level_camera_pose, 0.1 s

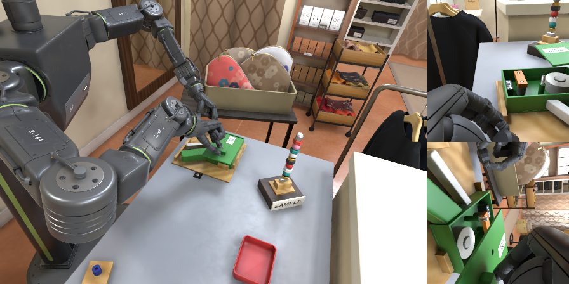R 55 484 570, 61 75 -23, 37 -1 93, 2, tips 13 29 104, 13 48 106, 5 38 52, -9 35 47, -18 35 43. L 12 546 782, -8 78 -62, -99 -1 12, 18, tips 13 -24 104, 20 -56 105, 5 -54 105, -8 -36 47, -18 -35 43. Base. Camera 585, 5 63 78, 100 -8 0
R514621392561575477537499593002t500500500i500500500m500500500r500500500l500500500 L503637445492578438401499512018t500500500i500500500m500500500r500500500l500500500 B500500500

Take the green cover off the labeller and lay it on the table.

R509621375562575477537498593000t501512496i502487495 L503636445492578438401499512003t502488497i499508498m499505498l501501501
